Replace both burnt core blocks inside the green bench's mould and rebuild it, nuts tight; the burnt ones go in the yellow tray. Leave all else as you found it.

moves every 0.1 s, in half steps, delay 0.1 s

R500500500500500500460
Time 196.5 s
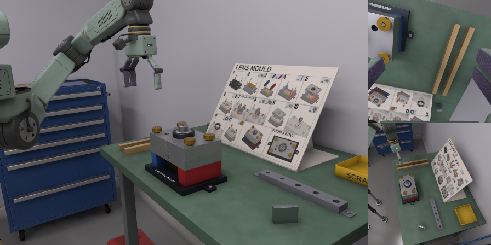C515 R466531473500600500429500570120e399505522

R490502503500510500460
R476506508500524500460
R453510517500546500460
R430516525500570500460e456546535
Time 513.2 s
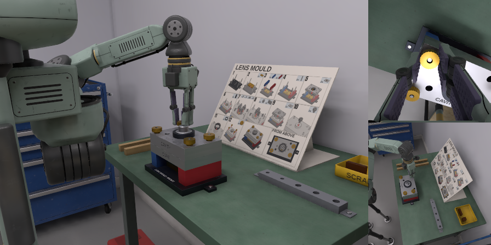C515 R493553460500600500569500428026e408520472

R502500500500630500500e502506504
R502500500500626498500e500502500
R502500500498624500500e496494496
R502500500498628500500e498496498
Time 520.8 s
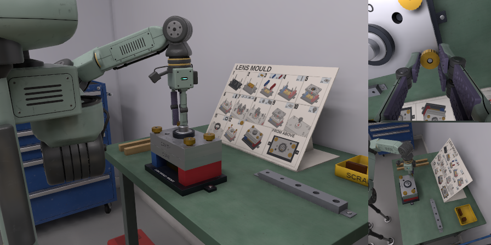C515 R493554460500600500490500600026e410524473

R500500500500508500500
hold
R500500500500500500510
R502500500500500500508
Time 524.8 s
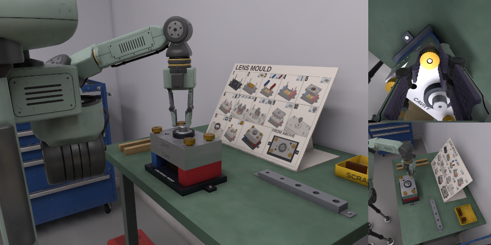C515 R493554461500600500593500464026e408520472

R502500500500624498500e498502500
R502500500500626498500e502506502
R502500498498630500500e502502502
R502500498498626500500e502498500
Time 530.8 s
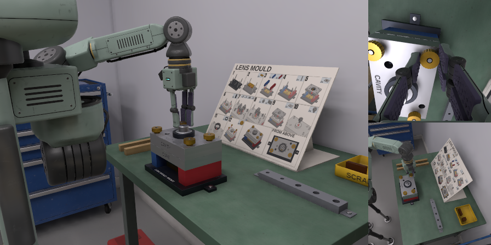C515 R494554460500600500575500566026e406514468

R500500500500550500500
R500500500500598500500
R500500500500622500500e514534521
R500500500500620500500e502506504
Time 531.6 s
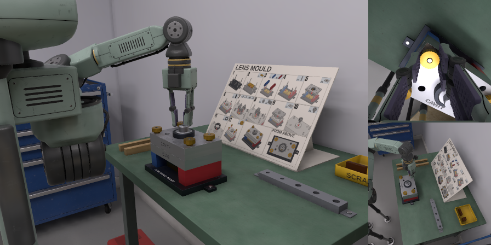C515 R493554460500600500582500443026e408520471

R502500500498622500500e500498500
R502500500498622500500e500496498
R502500500500622498500e498498498
R502500500498622498500e500508504
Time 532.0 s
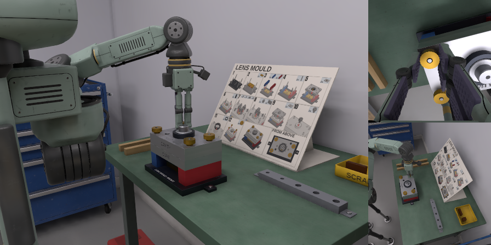C515 R493554461499600500508500400026e408520471

R502500500498622498500e502504502
R502500498498624500500e500496498
R502500498498622500500e500498500
R502500498498620500500e502500502
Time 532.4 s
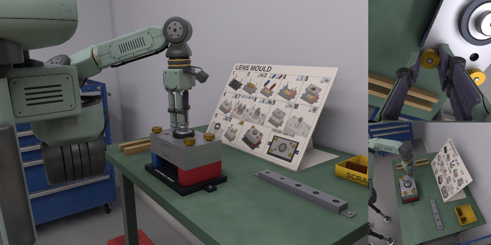C515 R493554461500600500429500430026e408520471

R502500498498622500500e502502502
R502500498498622500500e502500500
R502500498498624500500e500496498
R500500498498618500500e502506504
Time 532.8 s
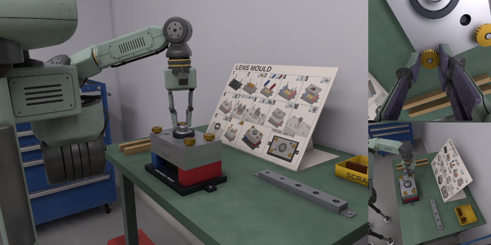C515 R494554461500600500400500510026e408520471

R500500498500596500500e502500500
R500500498500572500500e502500500
R500500498500558500500e502502502
R500500498500556500500e500496498
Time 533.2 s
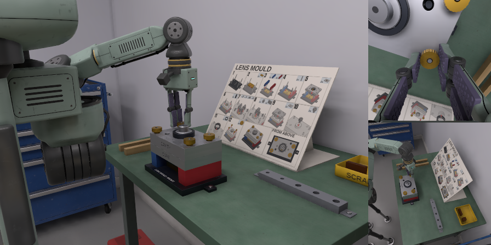C515 R494554461500600500426500567026e408521472

R500500498500556500500e502500500
R500500498498556500500
R500500500498558500500e509520511
R500500500500556500500e500498500
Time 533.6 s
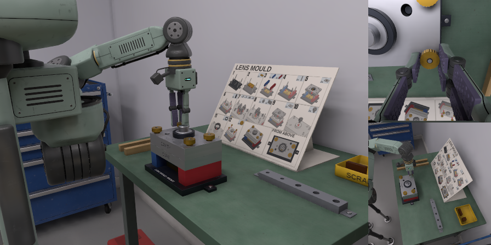C515 R494554461500600500458500591026e409523473

R500500500500556500500
R500500500500554500500e507514508
R500500500500536500500
hold
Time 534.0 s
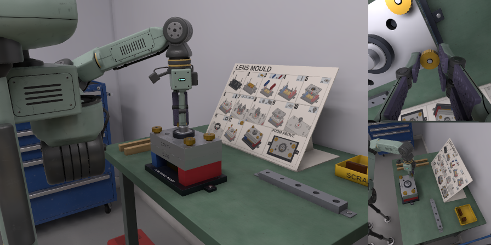C515 R493554460500600500494500600026e409524473

hold
R502500500500504500514
hold
R502500500500502500500
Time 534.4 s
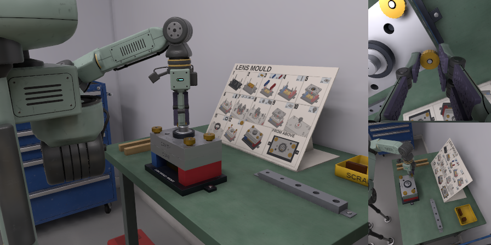C515 R493554460500600500497500600027e410524474

hold
hold
hold
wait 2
R500480500
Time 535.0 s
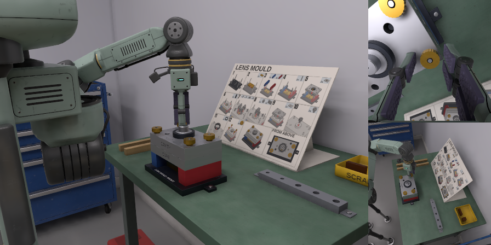C515 R494554460500600500498500600040e410524474

R500458500500500500540
R500434500500500500540
R500420500500500500540
R500412500500500500540e517450483
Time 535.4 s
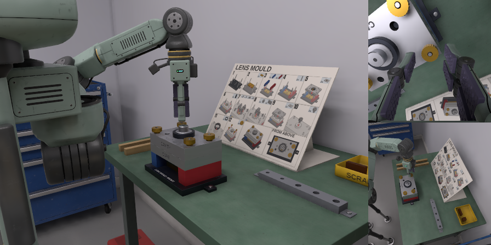C515 R494544461500600500498500600049e412519472

R500416500500500500540e515450481
R500434500500500500540e511458483
R500458500500500500540e505468486
R500480500500500500540
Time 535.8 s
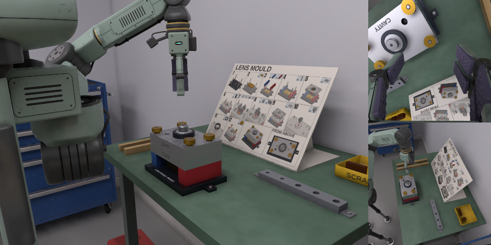C515 R494529460500600500498500600083e415510469

R500494500500500500532
R500500500
hold
hold
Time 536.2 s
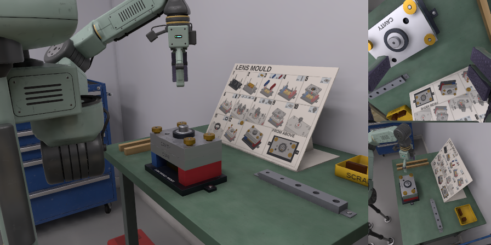C515 R494527460500600500498500600118e414509468

hold
hold
hold
hold
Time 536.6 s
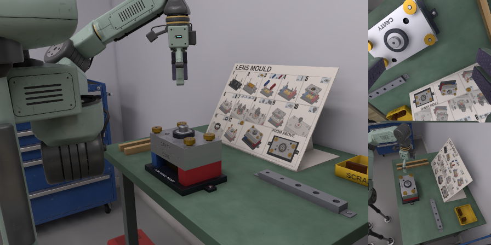C515 R494527460500600500498500600119e414509468

hold
hold
hold
hold
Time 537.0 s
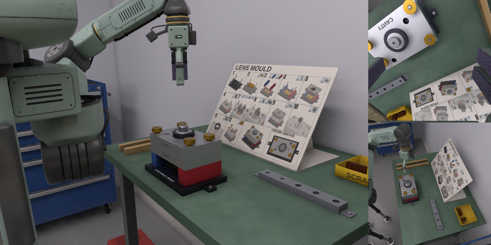C515 R494527460500600500498500600119e414509468

done
